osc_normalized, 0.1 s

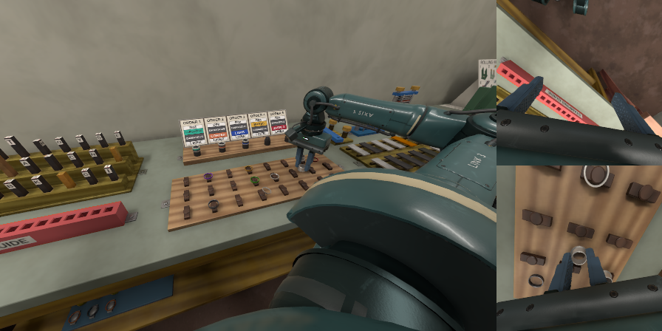R 261 -524 16, 1 0 -100, 100 -1 1, 23. L 427 196 207, 0 0 -100, 0 100 0, 110. Base. Head -48 35. Camera 89 -65 333, 55 -60 -57, -74 -67 0

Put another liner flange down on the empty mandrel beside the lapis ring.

[0.039, -0.014, 0.072, 0.000, -0.001, 0.094, 0.63, 0.000, 0.000, 0.000, 0.000, 0.000, 0.000, -1.00, 0.000, 0.000, 0.000, 0.000, 0.000]
